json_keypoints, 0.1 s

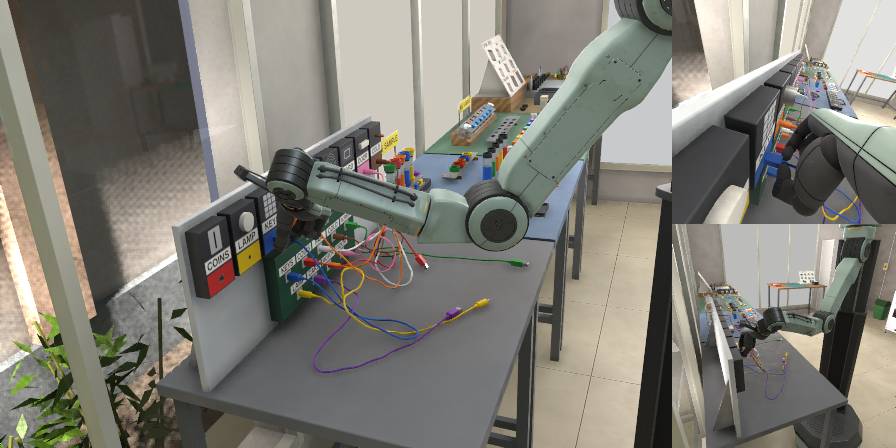R 592 -383 1058, 26 -33 -91, -74 -68 4, 1, tips 21 41 129, 24 69 132, 8 54 75, -14 52 67. Base. Camera 824 768 1550, -26 -89 -36, -95 31 -8
{"arm": {"points": [560.4, -342.5, 1167.0, 599.8, -375.4, 1058.0, 584.0, -389.8, 1058.8], "thumb": [21.1, 40.8, 129.0], "index": [24.4, 68.5, 131.5], "middle": [8.0, 54.1, 75.3], "ring": [-13.7, 51.8, 66.9]}, "base": [0.0, 0.0, 0.000]}

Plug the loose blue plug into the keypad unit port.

{"arm": {"points": [559.2, -342.9, 1165.8, 597.6, -376.0, 1056.5, 582.9, -389.5, 1057.3], "thumb": [22.0, 46.6, 126.1], "index": [25.6, 63.3, 128.5], "middle": [8.0, 54.7, 75.6], "ring": [-13.6, 51.8, 66.8]}, "base": [-0.2, 0.0, 0.000]}
